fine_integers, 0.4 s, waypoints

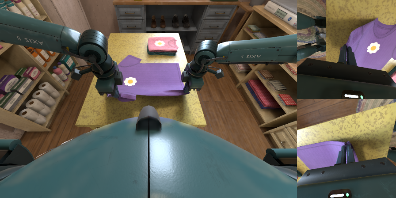R 437 -182 861, 8 0 -100, -100 -1 -8, 5. L 370 134 919, 8 0 -100, 100 -1 8, 4. Base. Head 0 56. Camera 100 0 1281, 56 0 -83, 0 -100 0
43660,-18231,86117,-21849,21708,-910,497,37025,13364,91919,21971,21723,870,438,0,0,0,17,9786

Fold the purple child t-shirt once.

42498,-18422,88919,-21833,21703,-936,635,37079,13256,95797,21967,21714,884,621,1,-3,4,2,9755
